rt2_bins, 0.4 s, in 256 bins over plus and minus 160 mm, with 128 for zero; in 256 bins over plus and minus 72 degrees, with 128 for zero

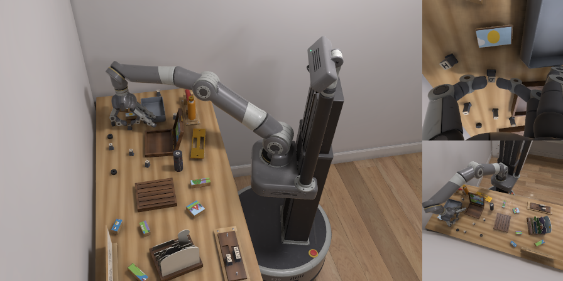R 747 -105 31, -9 11 -99, -99 -12 7, 17, tips 0 -23 157, 30 120 161, 0 17 158, -30 118 162. Base. Camera 254 1374 1433, 5 -71 -71, -100 -8 1

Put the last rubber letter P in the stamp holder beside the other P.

0 128 128 128 128 128 128 217 128 128 128 128 129 127 128 128 128 128 129 127 128 128 128
